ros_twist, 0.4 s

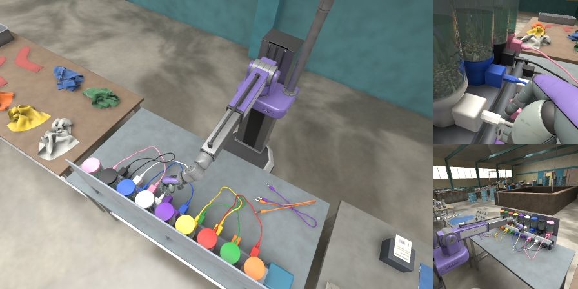R 899 -79 154, 54 2 -84, 4 -100 1, 0, tips 13 41 121, 16 61 122, 6 34 77, -8 29 71, -17 31 62. Base. Camera 1188 342 1309, -50 -26 -83, -54 84 6

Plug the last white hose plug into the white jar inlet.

twist: {linear: {x: -0.070, y: -0.021, z: 0.053}, angular: {x: 0.01, y: 0.02, z: -0.09}}
gripper: {position: 0.010}
thumb: {thumb_x: -0.002, thumb_y: -0.017, thumb_z: 0.002}
index: {index_x: -0.001, index_y: 0.015, index_z: 0.003}
middle: {middle_x: 0.000, middle_y: 0.003, middle_z: 0.008}
ring: {ring_x: 0.001, ring_y: 0.002, ring_z: 0.007}
little: {little_x: -0.002, little_y: 0.004, little_z: 0.008}
cmd_vel: {linear: {x: 0.001, y: 0.000}, angular: {z: 0.001}}
